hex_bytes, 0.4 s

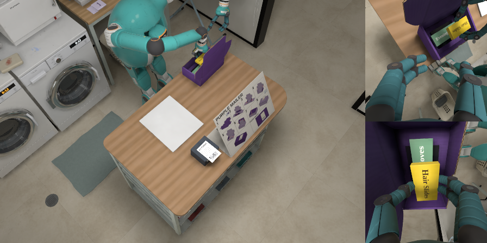R 68 1580 1337, 4 100 6, -77 0 64, 44, tips 0 -31 145, 12 30 146, -12 31 146. L 185 1502 1504, -12 89 -45, -95 -24 -22, 68, tips 0 80 144, 12 -7 145, -12 -4 143. Base. Camera 2575, -3 87 48, 100 4 0

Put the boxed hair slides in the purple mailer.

7C47F18117FE7FC816C4D80080080080080080080080080080080080080080080075D800800800800800800800800800800800800
